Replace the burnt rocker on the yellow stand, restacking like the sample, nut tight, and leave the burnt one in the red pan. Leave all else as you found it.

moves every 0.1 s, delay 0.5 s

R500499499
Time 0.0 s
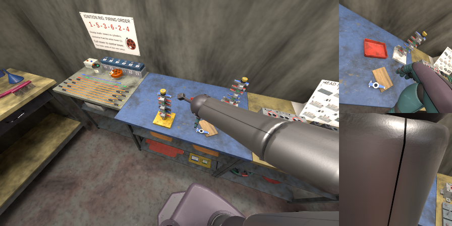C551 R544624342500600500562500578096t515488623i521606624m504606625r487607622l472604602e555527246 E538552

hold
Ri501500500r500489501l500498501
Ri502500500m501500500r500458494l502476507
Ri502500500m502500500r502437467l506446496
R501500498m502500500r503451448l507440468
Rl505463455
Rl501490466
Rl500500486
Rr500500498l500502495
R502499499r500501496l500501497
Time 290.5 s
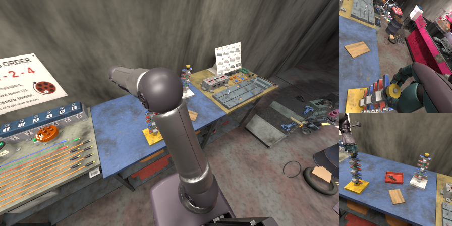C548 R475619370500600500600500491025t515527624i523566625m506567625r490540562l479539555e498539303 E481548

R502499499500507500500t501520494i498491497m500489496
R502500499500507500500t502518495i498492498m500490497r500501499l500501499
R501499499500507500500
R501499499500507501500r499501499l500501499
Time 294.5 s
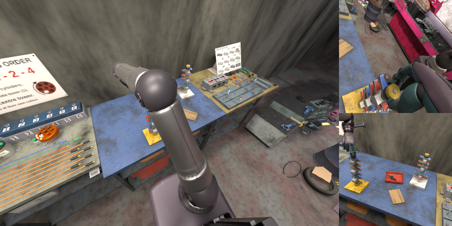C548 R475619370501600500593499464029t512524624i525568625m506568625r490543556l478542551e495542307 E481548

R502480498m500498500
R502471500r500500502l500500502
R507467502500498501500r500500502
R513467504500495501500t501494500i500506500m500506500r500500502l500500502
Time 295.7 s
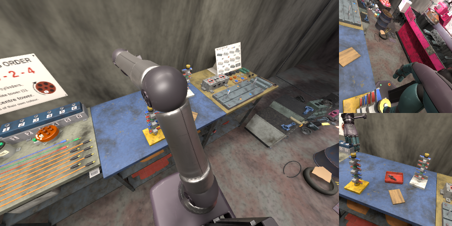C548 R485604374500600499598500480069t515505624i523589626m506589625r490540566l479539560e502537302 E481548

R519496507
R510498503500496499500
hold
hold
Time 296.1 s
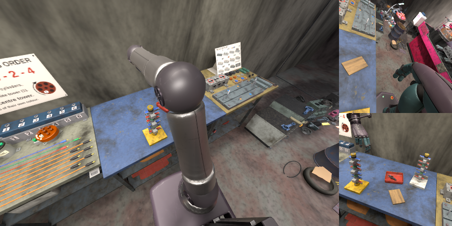C548 R501601380500600500600500502070t515504624i523589626m506589625r490540566l479539560e509533298 E481548

hold
hold
hold
hold
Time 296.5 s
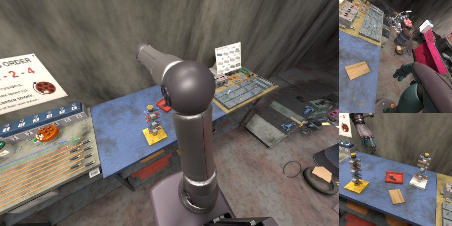C548 R505600382500600500600500509070t515504624i523589626m506589625r490540566l479539560e511532297 E481548

hold
hold
hold
hold
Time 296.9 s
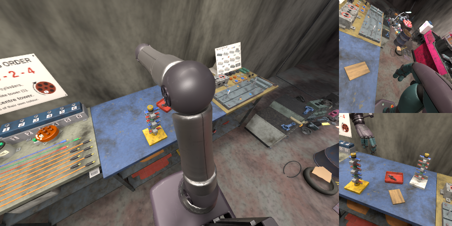C548 R505600382501600500600499509070t515504624i523589626m506589625r490540566l479539560e511532297 E481548

hold
hold
hold
hold
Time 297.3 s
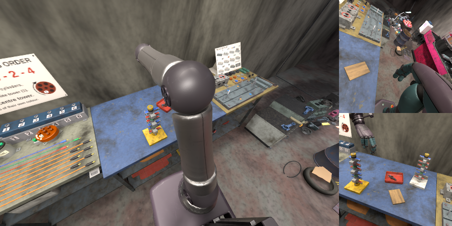C548 R505600382501600500600499509070t515504624i523589626m506589625r490540566l479539560e511532297 E481548

done
